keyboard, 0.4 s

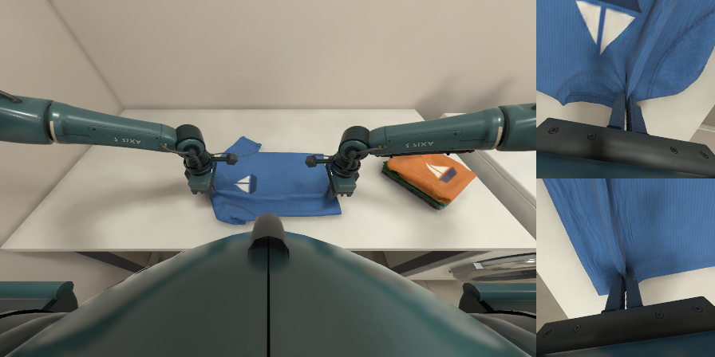R 195 476 308, 0 100 -1, 0 1 100, 5. L -178 478 318, 1 100 0, 0 0 -100, 5. Base. Head 0 52. Camera 1306, 0 79 62, 100 0 0

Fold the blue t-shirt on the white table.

R> r26 w12 z2 L> r26 w11
